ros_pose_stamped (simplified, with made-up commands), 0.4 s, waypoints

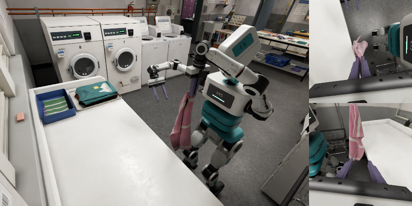R 411 -279 1068, 12 81 -57, 96 -24 -14, 59. L 412 -2 1264, 0 0 -100, -100 4 0, 7. Base. Camera 1037 528 1731, -47 -68 -57, -84 53 6
right_pose: {position: {x: 0.4108, y: -0.2793, z: 1.0677}, orientation: {x: -0.718, y: -0.520, z: -0.323, w: 0.333}}
right_gripper: {position: 0.0591}
left_pose: {position: {x: 0.4124, y: -0.0019, z: 1.2641}, orientation: {x: 0.694, y: -0.720, z: -0.001, w: 0.001}}
left_gripper: {position: 0.0070}
base: {forward: 0.0000, left: 0.0000, turn_left: 0.000}

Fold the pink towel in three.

right_pose: {position: {x: 0.3926, y: -0.2432, z: 1.0961}, orientation: {x: -0.717, y: -0.501, z: -0.361, w: 0.321}}
right_gripper: {position: 0.0561}
left_pose: {position: {x: 0.4124, y: -0.0019, z: 1.2643}, orientation: {x: 0.694, y: -0.720, z: 0.000, w: 0.002}}
left_gripper: {position: 0.0073}
base: {forward: 0.0003, left: 0.0000, turn_left: 0.000}
